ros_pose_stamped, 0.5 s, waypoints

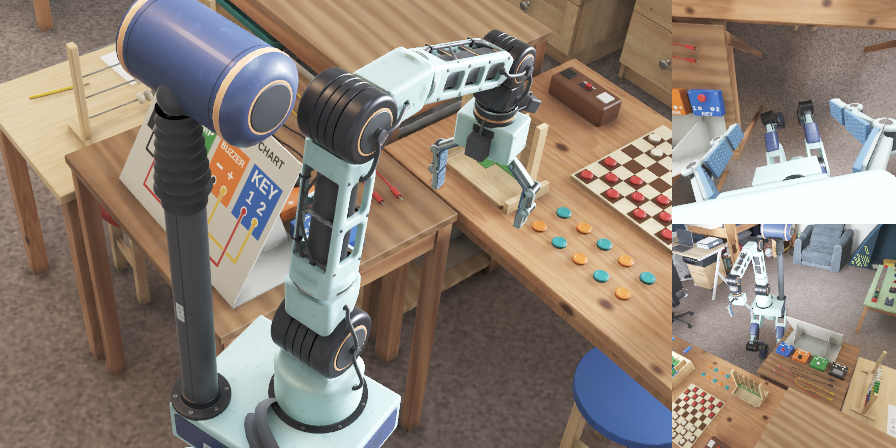R 398 -45 1002, 0 0 -100, 0 -100 0, 138. Base. Camera -744 -517 2110, 60 39 -69, 58 -82 4
pose: {position: {x: 0.3978, y: -0.0453, z: 1.0015}, orientation: {x: -1.000, y: 0.000, z: 0.000, w: 0.000}}
gripper: {position: 0.1380}
base: {forward: 0.0000, left: 0.0000, turn_left: 0.000}

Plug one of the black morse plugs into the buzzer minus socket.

pose: {position: {x: 0.3976, y: -0.0453, z: 1.0016}, orientation: {x: -1.000, y: 0.000, z: 0.000, w: 0.000}}
base: {forward: 0.0161, left: -0.0066, turn_left: 0.051}
